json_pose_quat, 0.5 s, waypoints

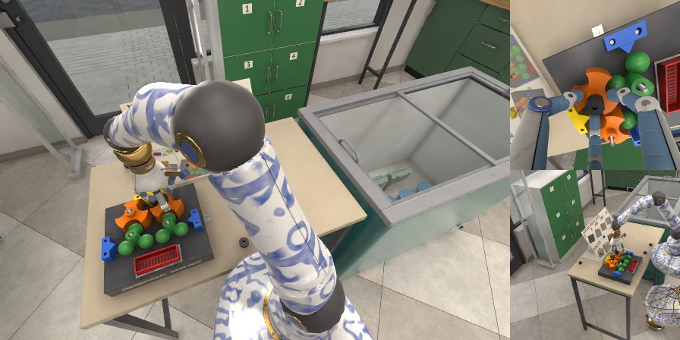R 444 246 114, 1 0 -100, -64 77 -1, 41, tips 0 -29 146, 25 14 147, -25 14 147. Base. Head -21 51. Camera 11 124 692, 59 -22 -78, -35 -94 0
{"arm": {"position": [0.444, 0.246, 0.114], "rotation": [0.002, -0.342, 0.940, -0.003], "gripper": 0.041, "thumb": [0.000, -0.029, 0.146], "index": [0.025, 0.014, 0.147], "middle": [-0.025, 0.014, 0.147]}, "base": [0.000, 0.000, 0.000], "head": [-0.359, 0.890]}

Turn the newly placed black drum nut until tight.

{"arm": {"rotation": [-0.003, -0.671, 0.741, -0.003], "gripper": 0.027, "thumb": [0.000, -0.020, 0.146], "index": [0.018, 0.011, 0.146], "middle": [-0.017, 0.011, 0.146]}}
